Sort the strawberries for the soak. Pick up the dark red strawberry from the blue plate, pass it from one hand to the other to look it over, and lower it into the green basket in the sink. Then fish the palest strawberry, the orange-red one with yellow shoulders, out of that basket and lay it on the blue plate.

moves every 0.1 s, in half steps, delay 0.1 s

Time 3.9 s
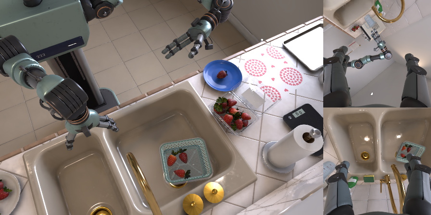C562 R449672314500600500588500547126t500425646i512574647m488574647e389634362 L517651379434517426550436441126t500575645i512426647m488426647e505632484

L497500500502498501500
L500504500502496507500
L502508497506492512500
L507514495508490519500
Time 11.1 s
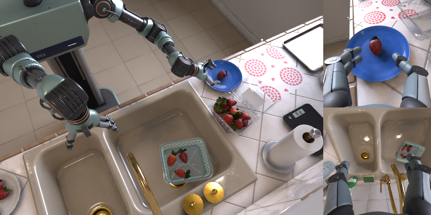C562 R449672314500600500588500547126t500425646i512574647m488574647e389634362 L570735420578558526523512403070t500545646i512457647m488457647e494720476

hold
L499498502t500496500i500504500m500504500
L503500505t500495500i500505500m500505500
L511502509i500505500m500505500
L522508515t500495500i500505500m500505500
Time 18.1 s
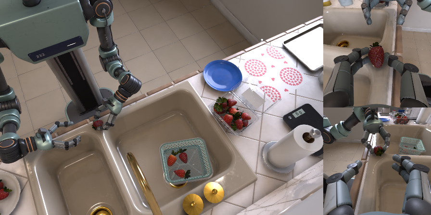C562 R410731341581534547552493415070t500456646i512543647m488543647e324741377 L433739354436550442437510577030t500523646i512475647m488477646e434746449

Lt500499500i500502500m500501500
Lt500501500i500499500m500499500
Lt500502500i500498500m500498500
Lt500503500i500496500m500496500
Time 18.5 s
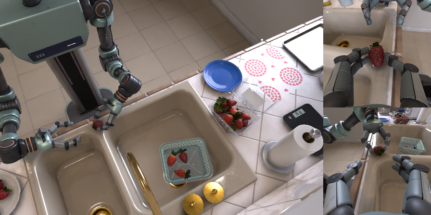C562 R410731341581534547552493415070t500456646i512543647m488543647e324741377 L433739354436550442437510577031t500524646i512474647m488477646e434746449

Lt500504500i500496500m500495500
Lt500512500i500490500m500486501
Lt500513500i500490500m500480501
Lt500510499i500492499m500480500
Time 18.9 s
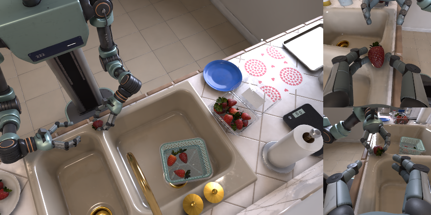C562 R410731341581534547552493415070t500456646i512543647m488543647e324741377 L433740354436550442437510577041t500529646i512469647m488473646e434746449

hold
R500498503 Lm500500499
R508500509500504500500 L505490507m500505500
R520506516498506499500 L513482516m500506501
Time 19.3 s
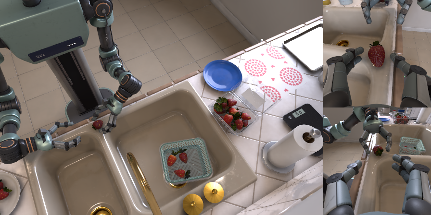C562 R410731341581534547552493415070t500456646i512543647m488543647e324741377 L433740354436550442437509577063t500539645i512462646m488455646e434746449

R536514529497512500500 L528466522499498502500m500504501
R550520537497516500500 L541450525501496506500
R547516535498516499500 L549438503502486520500
R533512526498512499500 L551432472504474534500
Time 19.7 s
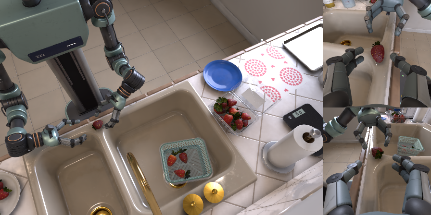C562 R417734345585534540545492411070t500456646i512543647m488543647e330744386 L438733358436550441436508576061t500539645i512462646m488461647e445746453

R514506511 L547428448505468542500
L543426442507468546500
R497498500 L543430450505472545500
L545432457503474544500
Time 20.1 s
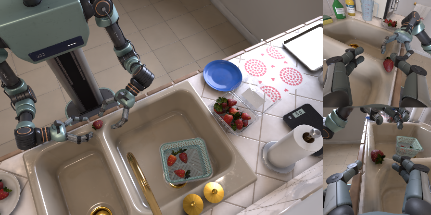C562 R421736348587534535540491409070t500456646i512543647m488543647e334746392 L449719349438535430422485561061t500539645i512462646m488462647e459742451

L537446470503480535500
L522464482501488524500
L509482492
hold
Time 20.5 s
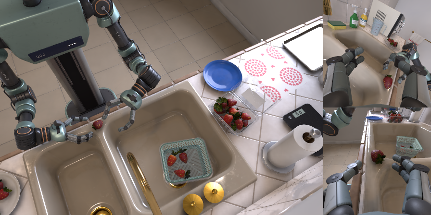C562 R421736349587534536541491409070t500456646i512543647m488543647e334746392 L457707341441521422421463550061t500539645i512462646m488462647e466740448

L499498502500498500500
hold
hold
hold
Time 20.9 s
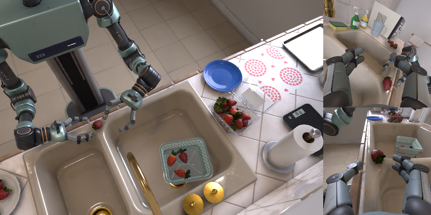C562 R421736349587534536541491409070t500456646i512543647m488543647e334746392 L457706341442520421421462548061t500539645i512462646m488462647e466739448

hold
hold
R498498503 L499500502
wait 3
R503500500500492500500t500504500i500495500m500495500
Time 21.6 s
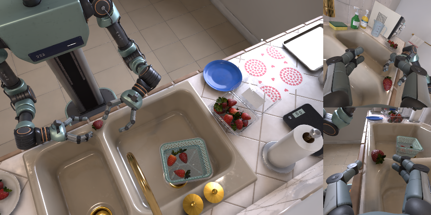C562 R421736349587534536541491409070t500456646i512543647m488543647e334746393 L457707341442520421421462548061t500539645i512462646m488462647e466739448

R510502497500480500500
R522506497500466500500t500504500i500495500m500495500
R531510499500458500500t500505500i500495500m500495500
R534510509500470500500t500505500i500495500m500495500
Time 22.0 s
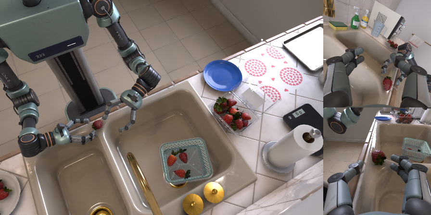C562 R424737349579534551556491418061t500460646i512538647m488538647e340744387 L457707341442520421421462548061t500539645i512462646m488462647e466739448

R529508518499486502500t500505500i500495500m500495500
R518506519t500505500i500495500m500495500
R510504513t500505500i500495500m500495500
R504502508t500506500i500495500m500495500
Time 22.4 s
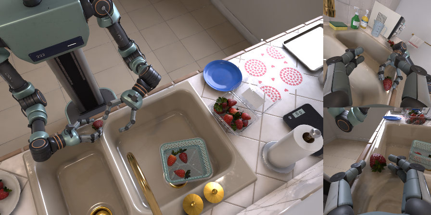C562 R430739352573535559565491424050t500466646i512533647m488533647e350741384 L457707341442520421421462548061t500539645i512462646m488462647e466739448

Rt500506500i500494500m500494500
Rt500506500i500494500m500494500
Rt500506500i500494500m500494500
Rt500506500i500494500m500494500
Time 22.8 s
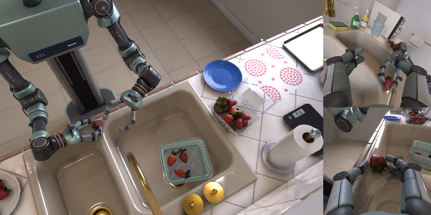C562 R430740352573535558564491424037t500473646i512526647m488528647e351741385 L457707341442520421421462548061t500539645i512462646m488462647e466739448

R497498500t500506500i500494500m500494500
R494488498t500501499i500499499m500493499
R491472495m500493499
R486450492t500505499i500496499m500498499
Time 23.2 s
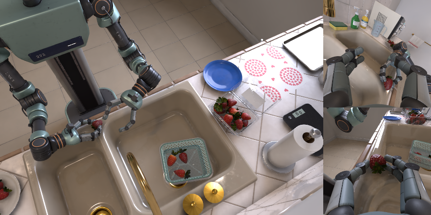C562 R430738352573535558564492424032t500475646i512524647m488523647e351741385 L457707341442520421421462548061t500539645i512462646m488462647e466740448

R483436489t500508498i500495499m500498499
R485442490m500499499
R489460494m500497499
R494480498t500505499
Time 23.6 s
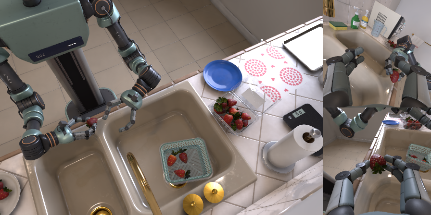C562 R427727349573535558564491424030t500477646i512524647m488523647e350740380 L457707341442520421421462548061t500539645i512462646m488462647e466739448

R497492500
hold
hold
R501494496494502495500 L496498499t500504500i500496500m500496500
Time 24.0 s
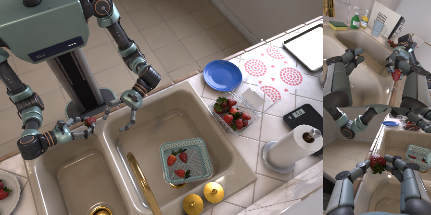C562 R427725349573535558564491424030t500477646i512524647m488523647e350739378 L457707341442520421421462548061t500539645i512462646m488462647e466739448

R506490489486504492500 Lt500505500m500495500
R512484479476508486500i500495499 L494498498i500496500
R517478470465510480500 L495498496
R520472462457512476500t500506498 L494498495
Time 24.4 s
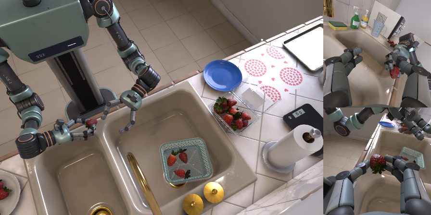C562 R429723345578536551560477424030t500477646i512524647m488523647e350739378 L457707340442520421421462548069t500544645i512458646m488458647e465740447

R524470457453514475500 L492498494497500500500
R524470457452514474500 L489500491
R524470457452514474500m500496499 L489500491
R524470457452516474500 L489498491
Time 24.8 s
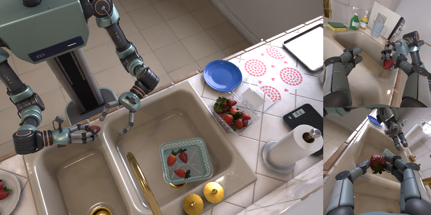C562 R434717336589535530546442433029t500477646i512524647m488523647e351739378 L455707338442519421421462549070t500544645i512457646m488457647e463740445

R524474457454516474500 L491498493
R522474459456514475500i500494499 L494500495
R520478465459512478500 L494498498
R516482474470508483500 L494498498
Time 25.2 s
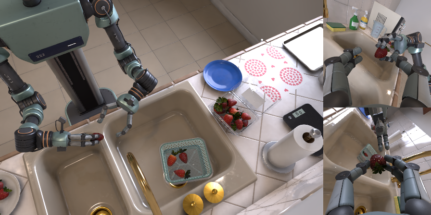C562 R439712326596524511527416453029t500477646i512523647m488523647e352739380 L454707336442519421421463549070t500544645i512457646m488457647e460740442

R507488485482506491500 L496498499
R502492494491504495500
R500498500497502498500 L497498500
R499498502
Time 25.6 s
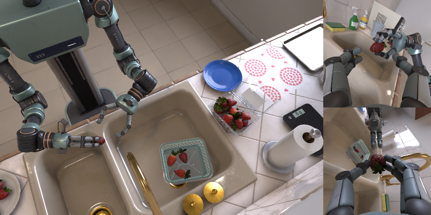C562 R441710323598519504519409463029t500477646i512523647m488523647e353740381 L453707336442519421421463549070t500544645i512457646m488457647e459741442

L499498502
L497498500t500495500i500504500m500504500
L492500494500502500500i500505500m500505500
L484502482t500495500i500505500
L471506466t500495500i500505500m500505500
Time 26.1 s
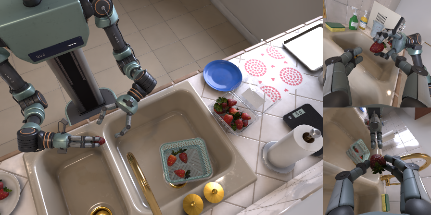C562 R441710323598519504519409463029t500477646i512523647m488523647e353740381 L453707335441519421421463549064t500541645i512460646m488460647e458741441

L462508454500502497500t500495500i500505500m500505500
L462508457t500495500i500505500m500505500
L472506468t500495500i500505500m500505500
L484504482t500495500i500505500m500505500
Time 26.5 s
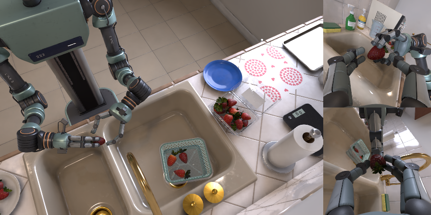C562 R441710322598519504519409463029t500477646i512523647m488523647e353740381 L446709327441520422422463550053t500535645i512465646m488465647e448740432

L490502490t500495500i500505500m500505500
Lt500501500i500505500m500505500
Lt500501500i500505500m500505500
Li500505500m500506500
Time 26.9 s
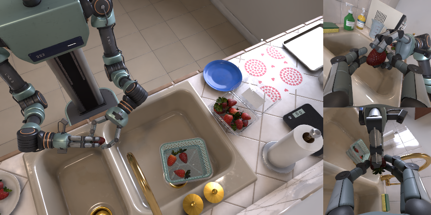C562 R441710322598519504519409463029t500477646i512523647m488523647e353740381 L443710323441520422422463550044t500531645i512471646m488470647e444739429

Li500505500m500506500
Li500505500m500506500
Li500505500m500506500
Li500505500m500506500
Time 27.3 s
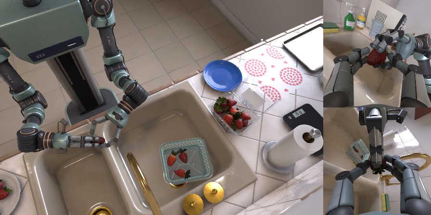C562 R441710322598519504519409463029t500477646i512523647m488523647e353740381 L444710323441520422422463550039t500533645i512477646m488477647e444739429

Li500505500m500500499
Rt500504499i500497499m500497499 Li500501500m500502499
Rt500501500i500499500m500499500 Lt500496499i500501499m500504498
Rt500499500i500501500m500501500 Lm500505499
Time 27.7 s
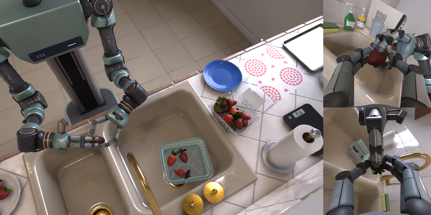C562 R441710322598519504519409463029t500477646i512523647m488523647e353740381 L444710323441520422422463550037t500533645i512480647m488478647e445739429

Rt500498500i500502500m500502500
Rt500497500i500504500m500504500 Lt500498500i500502500
Rt500496500i500505500m500505500
Rt500488500i500511500m500512500
